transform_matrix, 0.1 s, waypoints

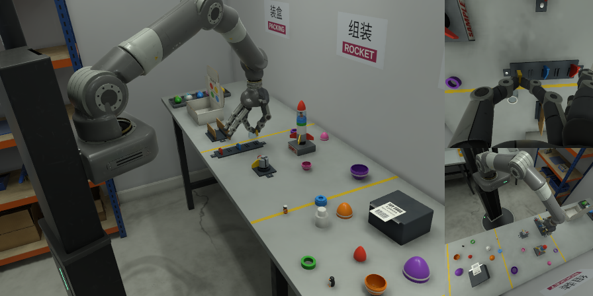R 703 154 85, -3 2 -100, -92 40 4, 0, tips 0 -10 175, 30 118 163, 0 10 177, -30 118 163. Camera -237 -929 742, 51 73 -46, 78 -61 -10
matrix: -0.396 -0.918 -0.031 0.703 -0.918 0.395 0.022 0.154 -0.008 0.037 -0.999 0.085; gripper: 0.000; thumb: 0.000 -0.010 0.175; index: 0.030 0.118 0.163; middle: 0.000 0.010 0.177; ring: -0.030 0.118 0.163

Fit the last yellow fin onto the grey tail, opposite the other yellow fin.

matrix: -0.613 -0.789 -0.037 0.693 -0.790 0.612 0.044 0.125 -0.012 0.056 -0.998 0.095; thumb: 0.000 0.018 0.157; index: 0.030 0.110 0.169; middle: 0.000 -0.034 0.147; ring: -0.030 0.110 0.169
